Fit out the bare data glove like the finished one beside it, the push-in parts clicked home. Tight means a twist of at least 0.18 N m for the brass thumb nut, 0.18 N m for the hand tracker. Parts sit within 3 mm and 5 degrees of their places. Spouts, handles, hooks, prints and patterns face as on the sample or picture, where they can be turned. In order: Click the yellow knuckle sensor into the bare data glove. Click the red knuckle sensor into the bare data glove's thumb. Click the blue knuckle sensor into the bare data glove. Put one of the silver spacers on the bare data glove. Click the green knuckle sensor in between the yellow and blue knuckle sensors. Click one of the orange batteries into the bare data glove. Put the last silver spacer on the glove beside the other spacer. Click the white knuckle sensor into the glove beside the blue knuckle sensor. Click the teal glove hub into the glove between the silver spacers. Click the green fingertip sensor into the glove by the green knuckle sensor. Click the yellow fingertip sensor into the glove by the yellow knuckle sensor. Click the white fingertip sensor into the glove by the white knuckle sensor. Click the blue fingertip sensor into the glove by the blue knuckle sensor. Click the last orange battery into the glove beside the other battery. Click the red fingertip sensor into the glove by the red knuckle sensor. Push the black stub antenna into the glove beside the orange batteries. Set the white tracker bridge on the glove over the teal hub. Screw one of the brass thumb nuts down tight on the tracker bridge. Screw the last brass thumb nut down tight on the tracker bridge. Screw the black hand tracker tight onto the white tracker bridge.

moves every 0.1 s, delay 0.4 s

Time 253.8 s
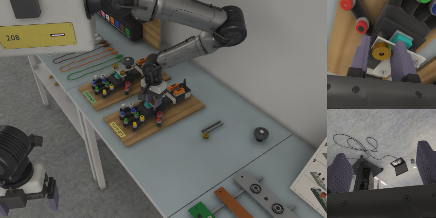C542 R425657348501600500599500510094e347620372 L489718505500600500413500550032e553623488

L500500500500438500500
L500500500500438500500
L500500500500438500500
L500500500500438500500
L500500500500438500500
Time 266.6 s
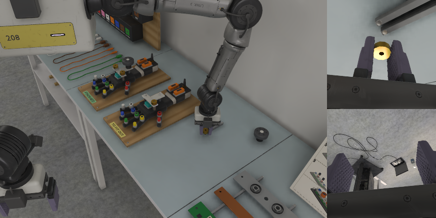C542 R425657348501600500599499510094e347620372 L540729475500600500600500495022e559604483

L447486537500481500500
L448486537500481500500
L448486537500480500500
L448486537500480500500
L449489536500481500500
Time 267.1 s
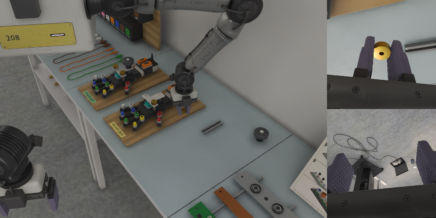C542 R425657348500600500599500510094e347620372 L513716494500600500596500528022e559604487

L452494534500483501500e481534526
L466505524500487500500
L480513514500493500500
L492512505500497500500
L498505502
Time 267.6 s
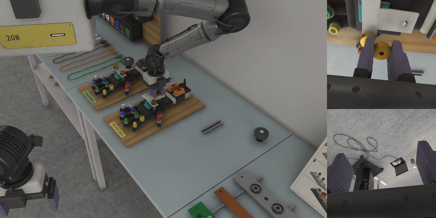C542 R425657348501600500599499510094e347620372 L487709513500600500581500558022e552619499

hold
hold
hold
hold
L501502499
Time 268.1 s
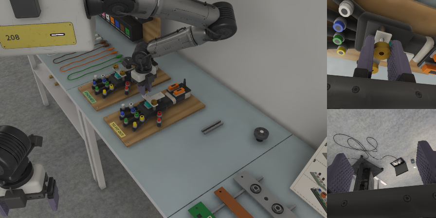C542 R425657348500600500599500510094e347620372 L479713519500600500575500566022e548625502

L501505499
L500507499
L500507500
L500507500
L500506500
hold
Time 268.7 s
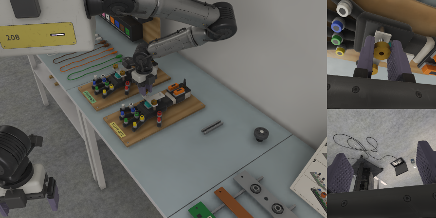C542 R425657348500600500599500510094e347620372 L480715518500600500575500566022e548626502

hold
L500501501500524500500
L500502501500549500500
L500502501500562500500e501508487
L500502501500562500500
